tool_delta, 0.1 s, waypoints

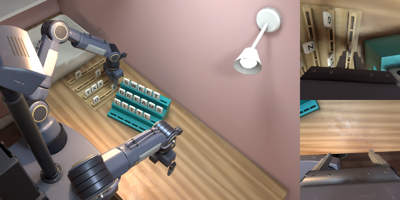R 97 1061 488, 0 100 0, 75 0 -67, 110. L -121 1259 1053, 0 100 0, 72 0 -69, 21. Base. Camera 1342, 5 80 60, 100 -6 0

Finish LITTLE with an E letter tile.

R500501500500500500500 L500500514 B501499499
